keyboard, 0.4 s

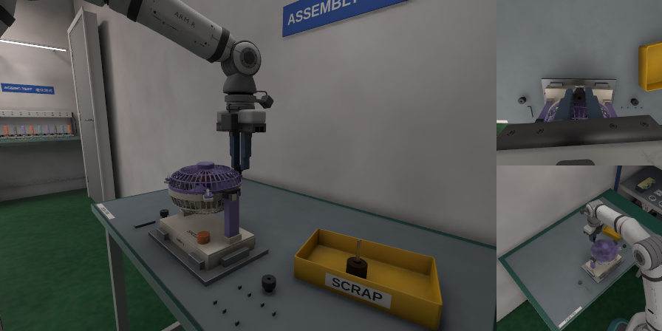R -18 105 558, 0 100 -1, 75 0 -66, 20. Base. Camera 275, 0 19 98, 100 -1 0

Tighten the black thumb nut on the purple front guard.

> d2 s4 e47 z15
